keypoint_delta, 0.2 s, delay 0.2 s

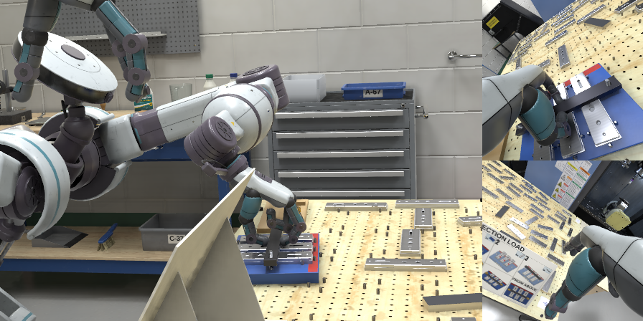R -191 78 903, 0 100 0, 98 0 -22, 119, tips 21 -14 152, 30 130 154, 6 130 155. L 41 484 1549, 2 100 -1, -100 2 4, 8, tips 24 -38 133, 26 -78 136, 9 -56 79. Camera 521, -1 19 98, 100 6 0

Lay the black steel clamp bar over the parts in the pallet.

R500500500500500501500500500t500500500i500500500m500500500 L500500500495500500504500500t500503500i500498500m500500500
